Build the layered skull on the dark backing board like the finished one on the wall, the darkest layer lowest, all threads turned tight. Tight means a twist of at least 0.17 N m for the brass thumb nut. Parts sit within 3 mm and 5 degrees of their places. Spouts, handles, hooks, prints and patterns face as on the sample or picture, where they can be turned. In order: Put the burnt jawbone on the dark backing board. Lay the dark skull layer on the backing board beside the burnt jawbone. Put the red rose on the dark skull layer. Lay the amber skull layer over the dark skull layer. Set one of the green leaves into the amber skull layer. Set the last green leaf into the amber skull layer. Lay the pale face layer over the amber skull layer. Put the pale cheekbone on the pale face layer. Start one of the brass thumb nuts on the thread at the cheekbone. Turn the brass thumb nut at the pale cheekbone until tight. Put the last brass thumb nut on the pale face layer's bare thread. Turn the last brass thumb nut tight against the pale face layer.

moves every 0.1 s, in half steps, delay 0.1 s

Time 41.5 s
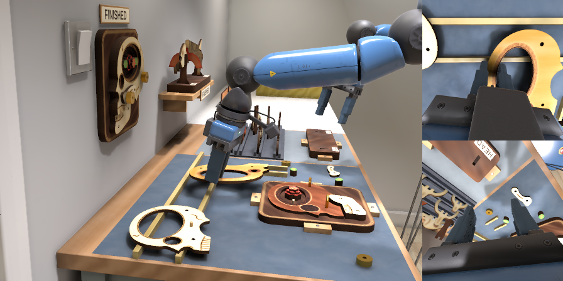C514 R584559551474597498569517429062e679503557 L505579479477597506537503593019e594501457

L529492501499536496500
L529494501499536496500
L529496501501534496500
L527494502501534496500
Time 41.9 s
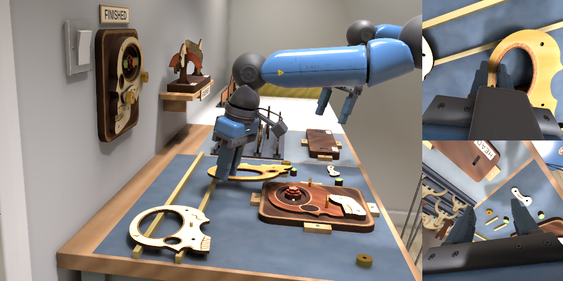C514 R584559551474597498569517429062e679503557 L511577479483598511562502579019e598503456

L529496499501536498500
L527494502501536498500
L529494501501536498500
L529496501503536497500
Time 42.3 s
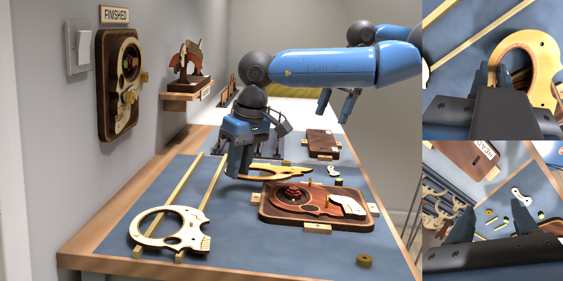C514 R584559551474597498569517429062e679503557 L518576479489598516581500559019e601504454

L529496499504536499500
L529494501504536499500
L529496501504536499500
L527496502504536501500
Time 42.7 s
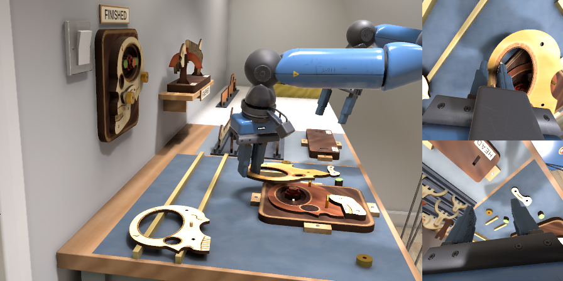C514 R584559551474597498569517429062e679503557 L524575479495598520594498534019e605505453

L529496501504536501500
L529496501506536501500
L527496500506534501500
L527498500506534501500
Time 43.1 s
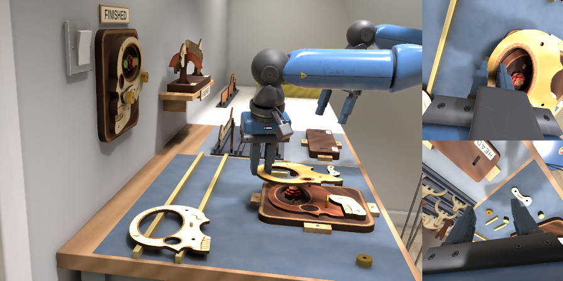C514 R584559551474597498569517429062e679503557 L531574480501597526600498503019e609506452

L529500501509534502500
L525506502507530503500
L519510502504522501500
L510506500502512500500
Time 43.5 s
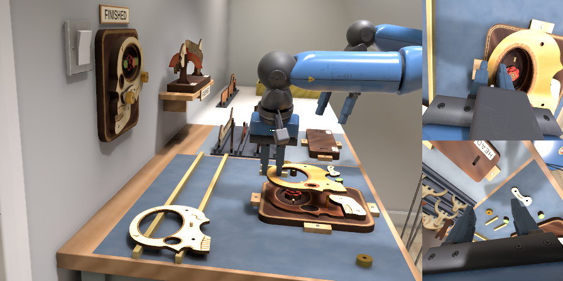C514 R584559551474597498569517429062e679503557 L536575480506595529598500481019e611507451

hold
hold
L500504498500502500500
L500506498500504500500
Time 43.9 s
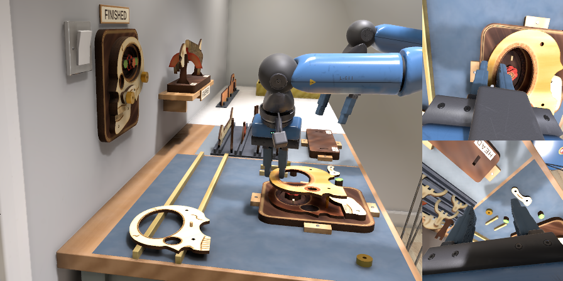C514 R584559551474597498569517429062e679503557 L538575480507595530597500475019e611507451

L500508498500504500500
L500510498
L500512500
L500512500
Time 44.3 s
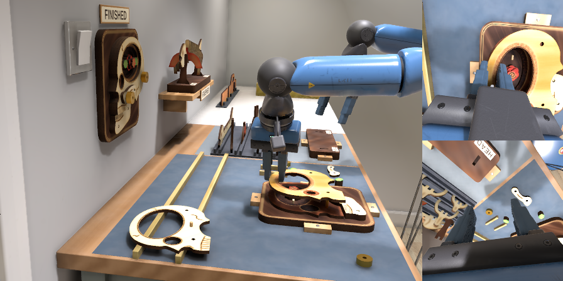C514 R584559551474597498569517429062e679503557 L538578480508595530596500473019e611507451

L500516500
L500520500
L500520500
L500518500
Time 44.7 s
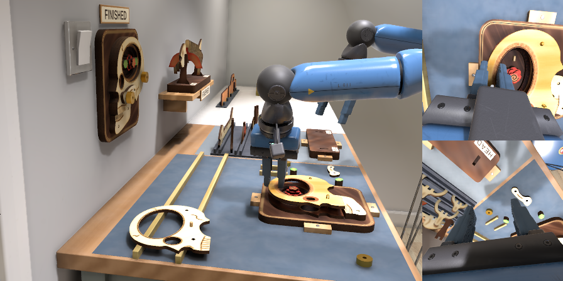C514 R584559551474597498569517429062e679503557 L538581480508595530596500473019e610507451

L500510500
hold
hold
L502502500500500500510
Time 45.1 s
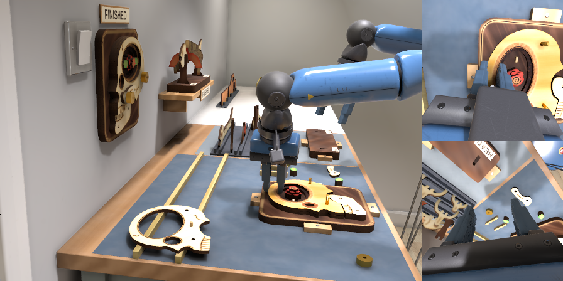C514 R584559551474597498569517429062e679503557 L538584480508595530596500473019e609506451

L500502500500500500508
hold
hold
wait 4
L502486501499498504500
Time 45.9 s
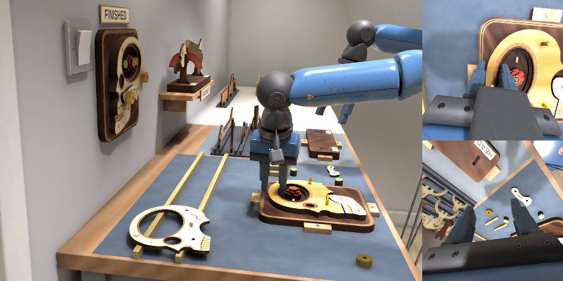C514 R584559551474597498569517429062e679503557 L537584480508595530596500473027e609506451

L506472509496494509500
L512472526491490514500
L519480545489486521500
L522488558490484525500
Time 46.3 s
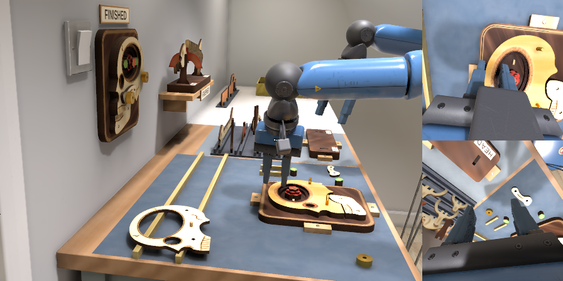C514 R583559551474597498569517429062e679503557 L539580482501596527597506477027e616508451

L524492564491482523500
L530494573499482513500
L535494580507484503500
L537496578512486491500
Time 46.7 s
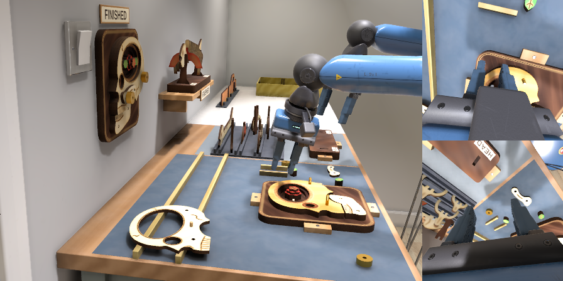C514 R584559551474597498569517429062e679503557 L545577497483597519597520489027e626509450

L538496571518488479500
L534498566519490475500
L529502561517492477500
L521508544512496483500
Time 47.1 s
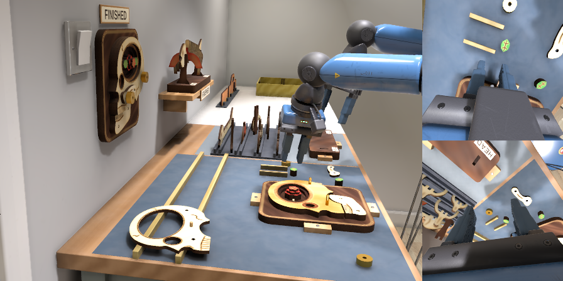C514 R584559551474597498569517429062e679503557 L553577515493595530600507502027e622508453

L512510526506498490500
L507508511
L500502502502500500500
hold
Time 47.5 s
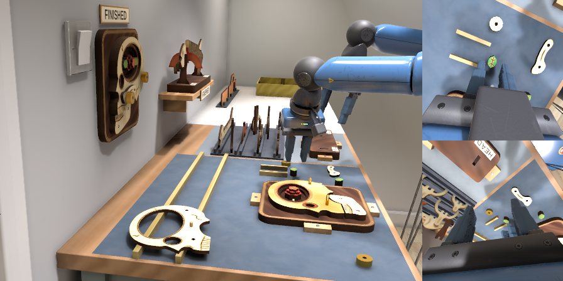C514 R584559551474597498569517429062e679503557 L556579520499594533600500504027e621508455

L500500500
L500502502500500500504
L499512504
L498522509
